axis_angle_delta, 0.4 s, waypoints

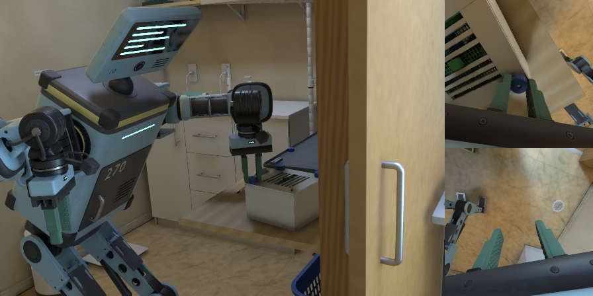R 290 -473 172, 0 0 -100, 39 -92 0, 50. L 495 50 120, 0 1 -100, -87 -50 0, 24. Base. Camera 939 -1121 542, -40 88 -26, 92 39 -7

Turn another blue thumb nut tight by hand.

right position: 0.0 0.0 0.0
left position: 0.0 0.0 0.0; gripper: 3.9
